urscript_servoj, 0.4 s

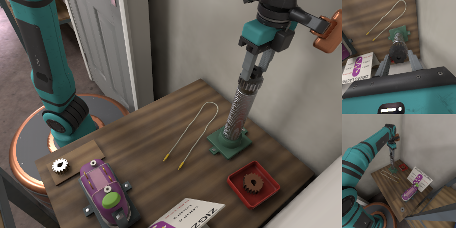R joints -28 5 87 0 88 38, 631 305 1031, 0 0 -100, 17 99 0, 47. Camera 803 -137 1373, -46 46 -76, 69 72 2
servoj([-0.4921, 0.0836, 1.5166, -0.0037, 1.5410, 0.6615])
rq_move(145)

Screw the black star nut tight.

servoj([-0.4904, 0.0805, 1.5209, 0.0010, 1.5343, 0.3113])
rq_move(237)
